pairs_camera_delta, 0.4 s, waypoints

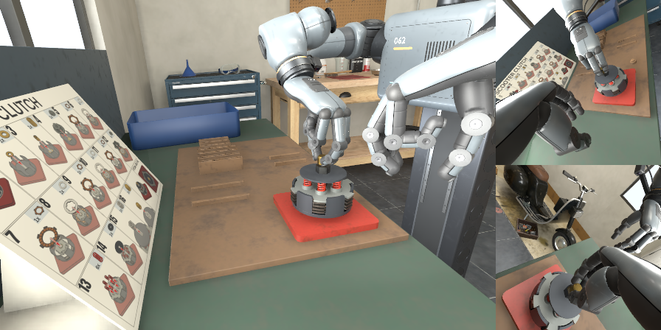R 133 -19 496, 2 95 32, 55 26 -80, 10, tips 17 34 123, 25 61 125, 6 61 124, -14 42 56. L 187 -3 304, 5 92 38, 81 19 -55, 34, tips 17 -22 124, 26 -72 125, 6 -72 125, -13 -40 67. Base. Camera 310, -6 -92 -38

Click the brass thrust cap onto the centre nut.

R: position x=+0 y=+9 z=+3 rotation rx=+0.3 ry=+0.0 rz=-0.1 grip=-10 thumb thumb_x=+4 thumb_y=+30 thumb_z=-14 index index_x=-1 index_y=-14 index_z=-5 middle middle_x=+0 middle_y=-17 middle_z=-8 ring ring_x=+0 ring_y=+0 ring_z=+0 | L: position x=-1 y=+1 z=+0 rotation rx=+0.1 ry=+0.0 rz=+0.0 grip=+1 thumb thumb_x=+1 thumb_y=+0 thumb_z=+0 index index_x=+0 index_y=+0 index_z=+0 middle middle_x=+0 middle_y=+0 middle_z=+0 ring ring_x=+0 ring_y=+0 ring_z=+0 | base forward=+0 left=+0 turn_left=+0.0
